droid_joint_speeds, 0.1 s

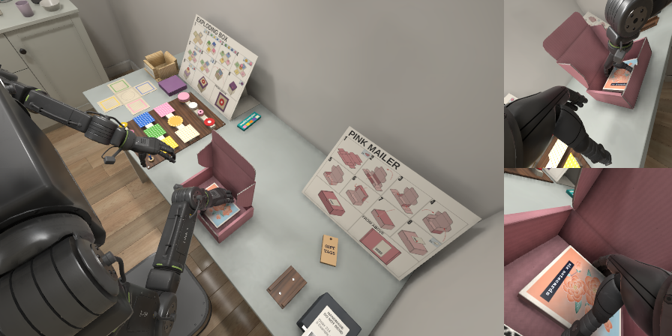R joints -1 5 -41 95 -23 -64 47, 405 -14 14, 0 0 -100, 100 0 0, 81, tips 14 -22 96, 18 92 101, 4 91 105, -10 92 101, -23 87 86. L joints -9 68 -42 135 5 -38 46, 323 187 127, 11 -7 -99, -84 52 -13, 81, tips 13 10 103, 18 -89 104, 4 -90 105, -10 -90 102, -23 -88 86. Torso joints 861. Base. Camera 186 -382 858, 41 39 -82, 74 -67 5

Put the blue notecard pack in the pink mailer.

[0.00, 0.00, 0.00, 0.00, 0.00, 0.00, 0.00, 0.00, 0.001, -0.014, -0.009, -0.002, 0.019, -0.011, -0.001, 0.023, -0.010, -0.002, 0.018, -0.010, 0.000, 0.015, -0.009, 0.00, 0.00, 0.00, 0.00, 0.00, 0.00, 0.00, 0.00, 0.000, 0.000, 0.000, 0.000, 0.000, 0.000, 0.000, 0.000, 0.000, 0.000, 0.000, 0.000, 0.000, 0.000, 0.000, 0.000, 0.000, 0.000, 0.00]
